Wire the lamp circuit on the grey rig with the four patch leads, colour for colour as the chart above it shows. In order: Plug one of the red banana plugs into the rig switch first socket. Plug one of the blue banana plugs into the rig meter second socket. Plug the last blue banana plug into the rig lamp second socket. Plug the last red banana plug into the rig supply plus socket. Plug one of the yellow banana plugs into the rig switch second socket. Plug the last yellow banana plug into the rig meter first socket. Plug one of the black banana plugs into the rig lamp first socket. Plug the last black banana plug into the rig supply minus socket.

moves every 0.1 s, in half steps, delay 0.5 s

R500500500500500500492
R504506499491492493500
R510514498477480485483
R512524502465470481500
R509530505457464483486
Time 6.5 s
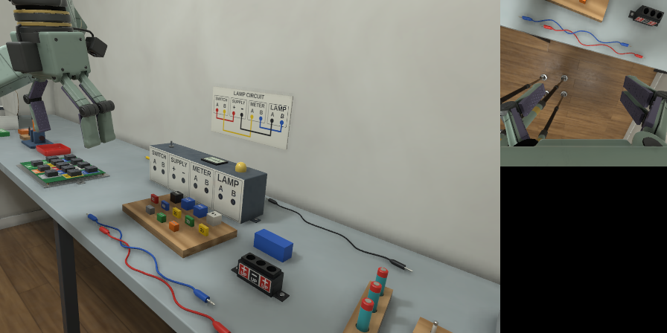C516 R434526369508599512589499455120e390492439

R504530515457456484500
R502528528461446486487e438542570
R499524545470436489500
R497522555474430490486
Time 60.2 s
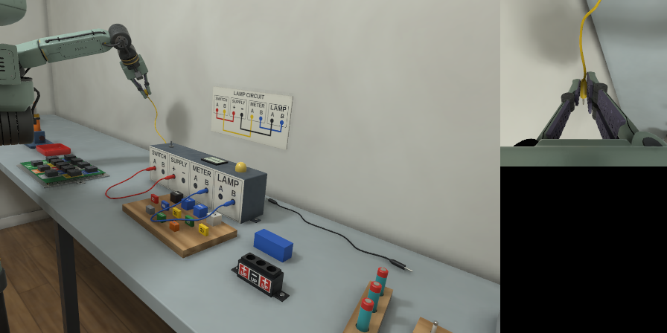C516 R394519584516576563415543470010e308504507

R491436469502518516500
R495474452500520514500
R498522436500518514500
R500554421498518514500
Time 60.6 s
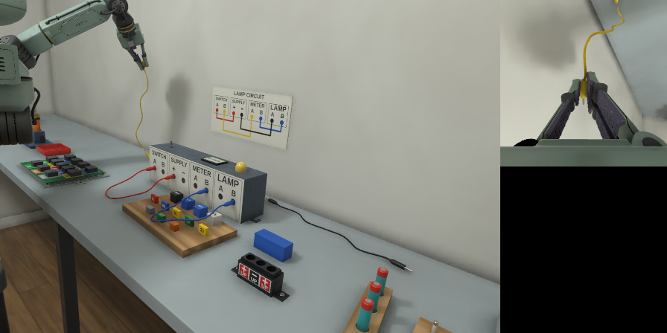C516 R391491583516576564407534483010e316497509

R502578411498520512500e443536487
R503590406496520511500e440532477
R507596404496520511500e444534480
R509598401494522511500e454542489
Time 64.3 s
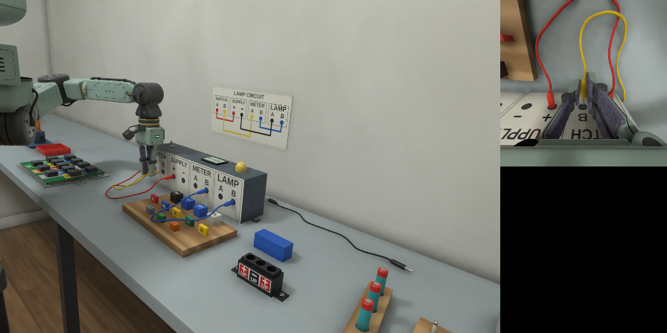C516 R425579499501600501424500565010e338523525

R508498511
R510500513
R510500513
R510498513
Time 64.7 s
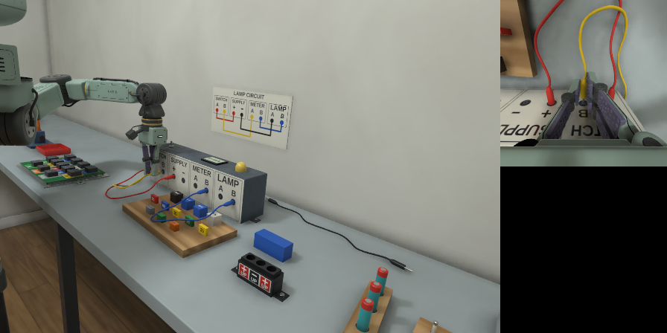C516 R426579500501600501424500565010e339523526

R510500515
R513500516
R513500516
hold
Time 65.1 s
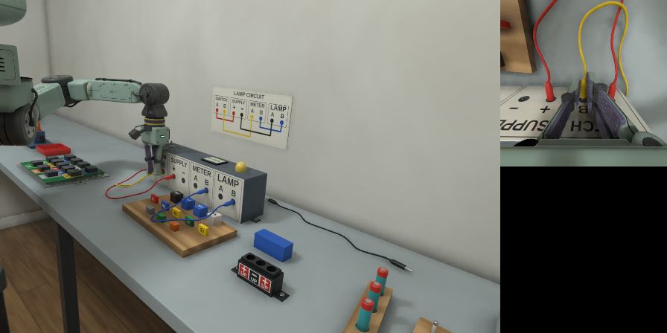C516 R428579502501600501424500565010e340523526

R508500511504500497500
hold
hold
R503500504
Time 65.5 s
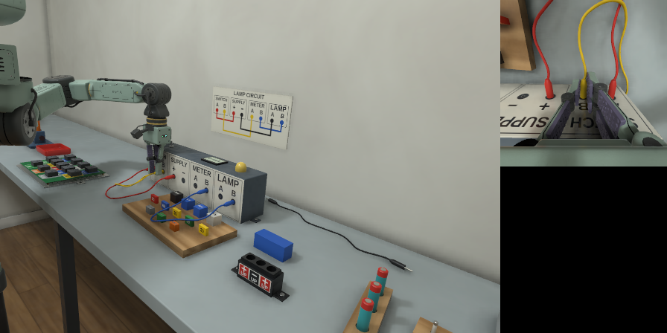C516 R429579503500600500424500565010e341523526

R498500498
R495500497
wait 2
R500500500
hold
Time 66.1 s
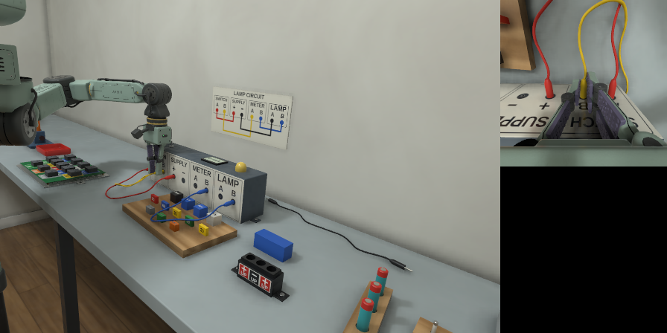C516 R429579503500600501424500565010e342523526

hold
hold
R498500498500500500516
hold
hold
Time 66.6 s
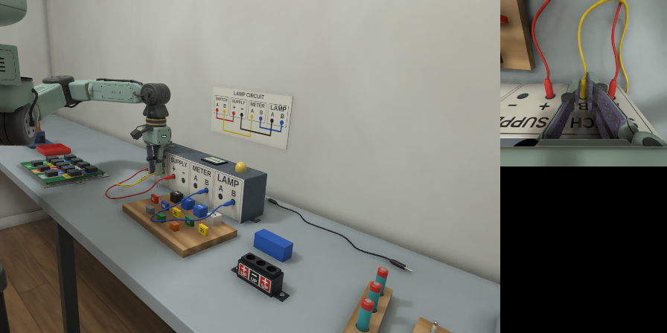C516 R429579503501600501424500565010e341523526

hold
hold
hold
hold
hold
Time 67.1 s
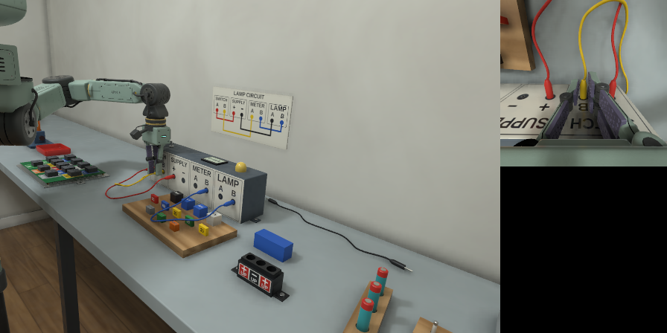C516 R428579503501600502424500565018e341523526

R497492496
R493482491
R483468484
R475460484500498500497
R464462491498494500500
R452470504496490499492
R438486518495486497500e422506478
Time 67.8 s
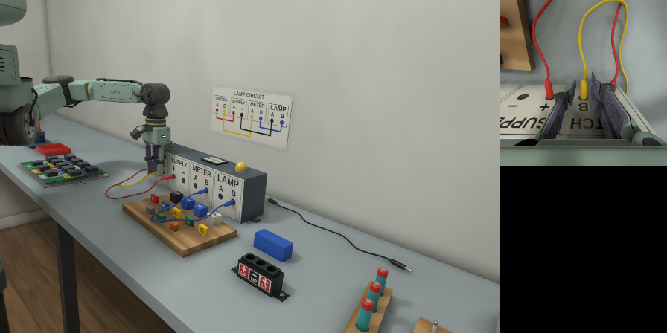C516 R428579502501600501424500565026e341523526

R432502529495484497497e409514472
R438520528495484497500e421526472
R451534524496486499500
R470552517
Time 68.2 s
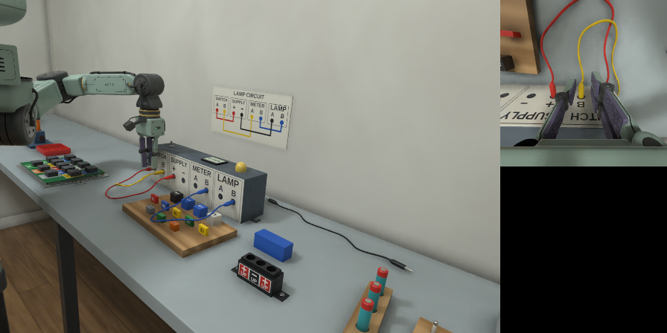C516 R424571500502600501423500563024e336520525

R486564512498496500500
R497564505
R500558502
R504546499
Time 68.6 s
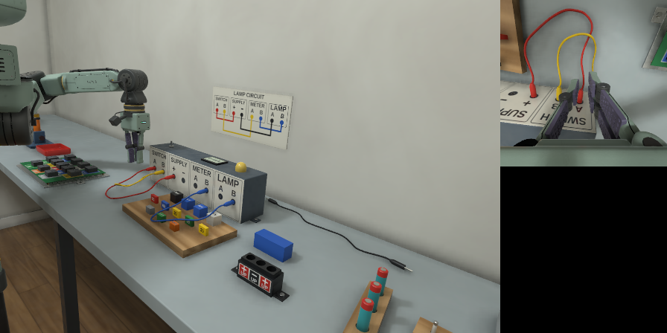C516 R411571505504600499416504555016e320523520

R506534497e507510503
R504520497
R502510500500500500484
hold
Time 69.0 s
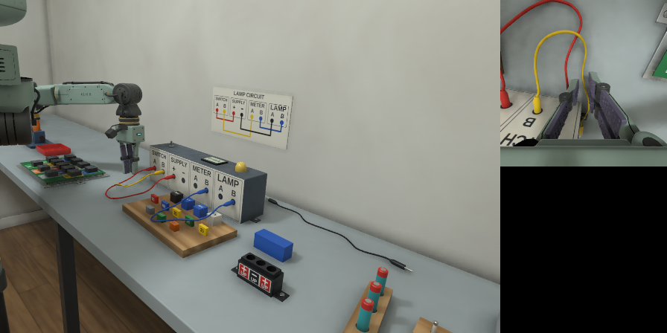C516 R407583507505600497414506551016e314532518

R502502500
hold
R500502500
hold
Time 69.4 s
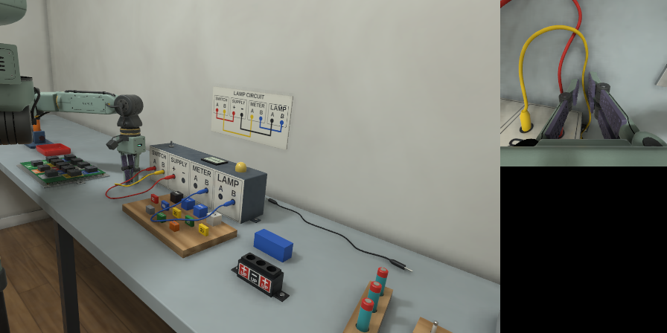C516 R407590507505600497414505551016e315534518

hold
hold
hold
R496478501500496500500
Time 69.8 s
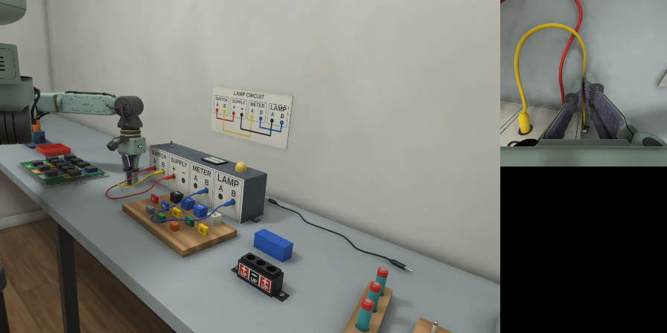C516 R408591507505600497414506551002e315535519

R494458503500492500500
R494448503500490500500
R494454503500492500500
R496472503
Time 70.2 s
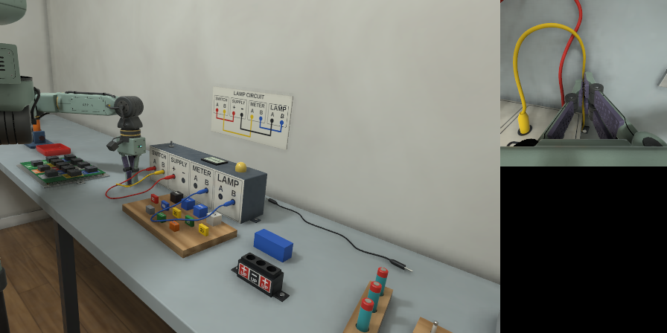C516 R407591507505600497414506551001e315535518

R498490502500498500500
hold
hold
hold
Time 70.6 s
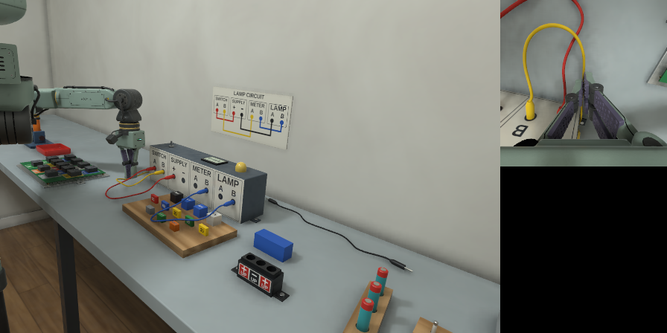C516 R407584507505600497412506547001e314532518

R498492500500498502500
R496480503500494502500
R491462507501490504500e501468496
R487448510501484504500e499458492
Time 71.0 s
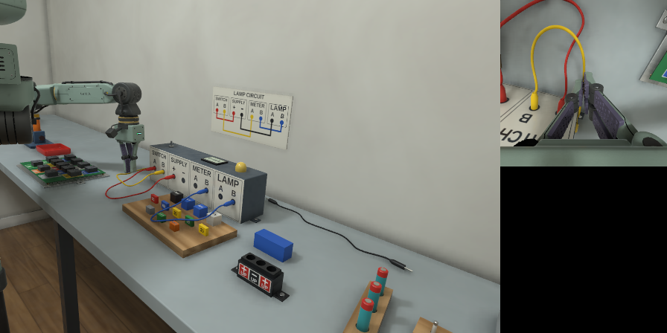C516 R406581508505600497411506545001e314530518

R484438515503478506500
R479438520503474506500
R472448529501466504500
R464460540500456502500
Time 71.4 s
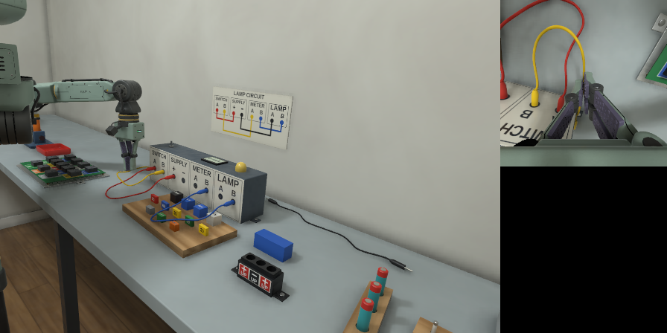C516 R406578508504600498410505543001e314529518

R457472551500448502500
R454480556500444502500e461476468
R456490554500446500500
R461500547500452500500
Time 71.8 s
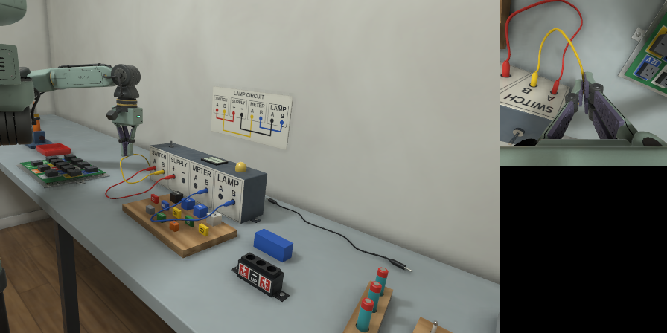C516 R402566511501600500404501528001e313520516

R475520532500464500500
R488538516500478500500
R504556497
R510568488502500502500
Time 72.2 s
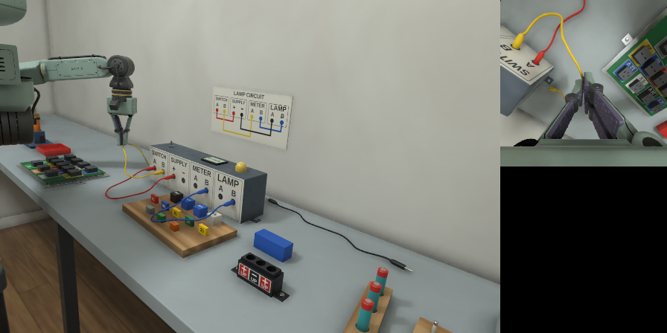C516 R393560522500600500400500491001e306516510

R516576483502506500500e508528511
R516576483500506500500
R514568484500506500500
R512556488
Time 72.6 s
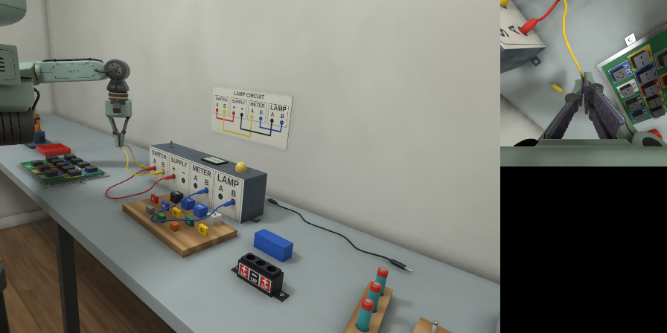C516 R389565527500600499405500469001e301516507

R509540491
R505522495500502500525
R502512498
hold
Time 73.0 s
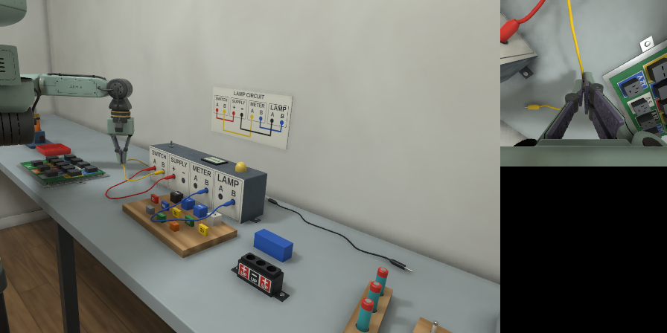C516 R392580524500600499404500472001e302522509

R500502500
hold
hold
hold
